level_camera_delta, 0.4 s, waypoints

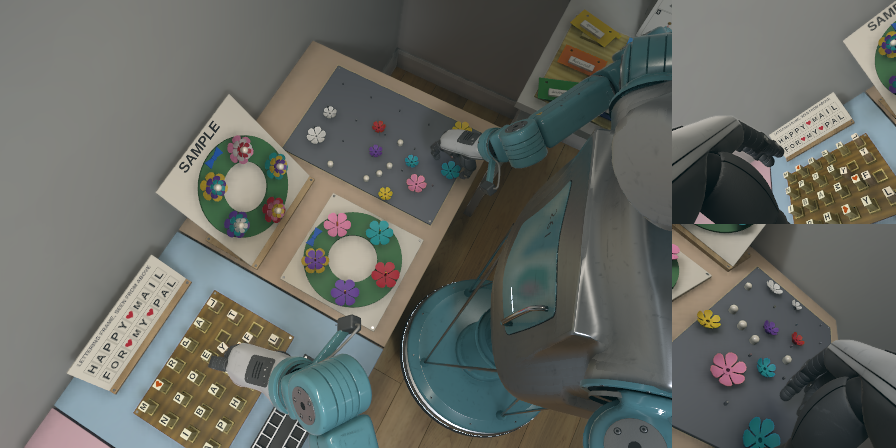R 224 1042 514, 0 100 -1, -75 0 66, 35, tips 15 12 124, 15 81 125, 6 43 74. L -116 789 68, 0 100 0, 97 0 -25, 96, tips 15 12 123, 21 -106 124, 4 -106 125. Base. Camera 1092, -2 94 34, 100 2 0

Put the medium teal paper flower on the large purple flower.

R508521507500502500499t500500500i500499500m500500499 L500500500
